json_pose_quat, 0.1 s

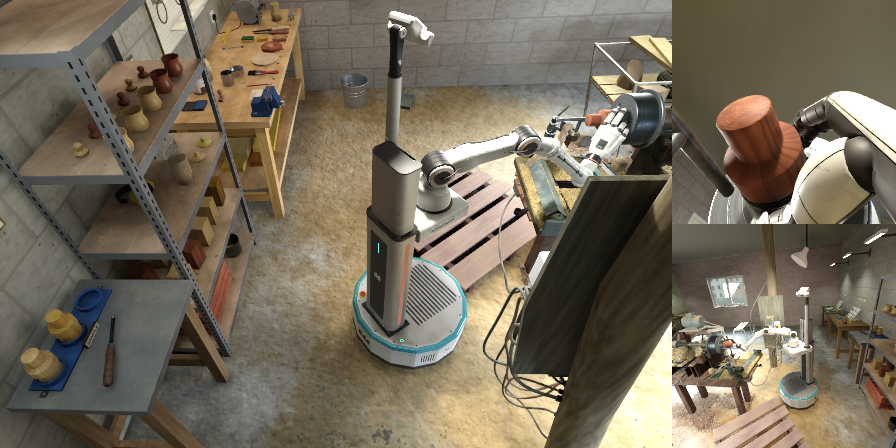R 915 -217 312, 97 24 11, -9 -11 99, 87, tips 23 9 177, 33 117 178, 9 117 177, -14 57 92, -30 56 83. Base. Camera -958 -912 1387, 34 60 -72, 84 -55 -5
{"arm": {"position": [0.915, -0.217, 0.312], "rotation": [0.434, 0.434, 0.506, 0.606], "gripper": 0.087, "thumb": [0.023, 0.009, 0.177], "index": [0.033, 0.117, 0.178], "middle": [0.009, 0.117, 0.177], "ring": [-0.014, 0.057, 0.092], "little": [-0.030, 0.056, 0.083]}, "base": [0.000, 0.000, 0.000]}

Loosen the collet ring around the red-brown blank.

{"arm": {"position": [0.914, -0.217, 0.313], "rotation": [0.431, 0.434, 0.569, 0.550], "gripper": 0.071, "thumb": [0.023, 0.038, 0.175], "index": [0.032, 0.104, 0.177], "middle": [0.009, 0.104, 0.175], "ring": [-0.014, 0.057, 0.088], "little": [-0.029, 0.057, 0.079]}}
